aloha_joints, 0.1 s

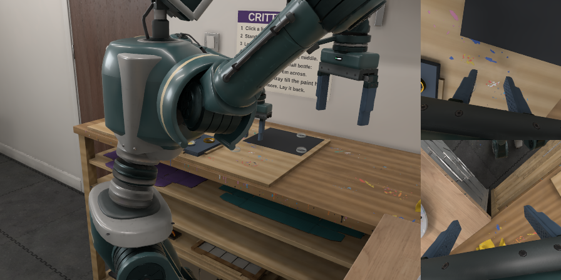R joints -10 129 34 122 -48 85 -135, 325 -261 302, 0 0 -100, 0 100 0, 110. L joints 101 55 -114 104 -87 74 79, 449 271 64, -1 0 -100, 53 -85 0, 47. Torso joints 413. Base. Camera -229 -824 500, 40 85 -34, 91 -42 2
[1.754, 0.953, -1.988, 1.813, -1.517, 1.293, 1.385, 0.43, -0.183, 2.246, 0.592, 2.129, -0.836, 1.480, -2.348, 1.00, 0.413, 0.000, 0.000, 0.000]

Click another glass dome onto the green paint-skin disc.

[1.720, 0.769, -1.971, 1.598, -1.465, 1.272, 1.313, 0.43, -0.182, 2.246, 0.593, 2.127, -0.834, 1.482, -2.349, 1.00, 0.412, 0.000, 0.000, 0.000]
